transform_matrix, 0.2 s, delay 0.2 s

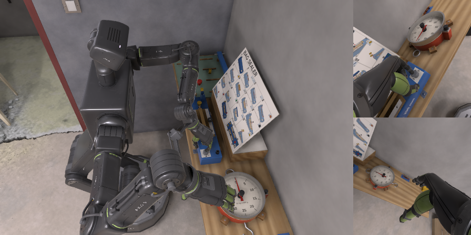R 342 -478 429, 0 0 -100, 100 0 0, 96, tips 15 -12 123, 21 106 124, 4 106 125, -13 107 122, -28 104 102. L 405 -122 88, 0 -1 -100, -91 42 -1, 19, tips 15 -23 125, 15 -71 126, 6 -43 74, -10 -40 66, -21 -40 59. Base. Camera 233 -730 1095, 5 62 -79, 100 -5 3
right matrix: -0.002 1.000 0.000 0.342 1.000 0.002 -0.001 -0.478 -0.001 0.000 -1.000 0.429; gripper: 0.096; thumb: 0.015 -0.012 0.123; index: 0.021 0.106 0.124; middle: 0.004 0.106 0.125; ring: -0.013 0.107 0.122; little: -0.028 0.104 0.102
left matrix: -0.423 -0.906 0.003 0.405 -0.906 0.423 -0.007 -0.122 0.005 -0.006 -1.000 0.088; gripper: 0.019; thumb: 0.015 -0.023 0.125; index: 0.015 -0.071 0.126; middle: 0.006 -0.043 0.074; ring: -0.010 -0.040 0.066; little: -0.021 -0.040 0.059
base: 0.000 0.000 0.000

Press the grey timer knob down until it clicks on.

left matrix: -0.423 -0.906 0.003 0.402 -0.906 0.423 -0.004 -0.119 0.002 -0.005 -1.000 0.070; gripper: 0.018; thumb: 0.016 -0.023 0.125; index: 0.015 -0.070 0.126; middle: 0.006 -0.043 0.075
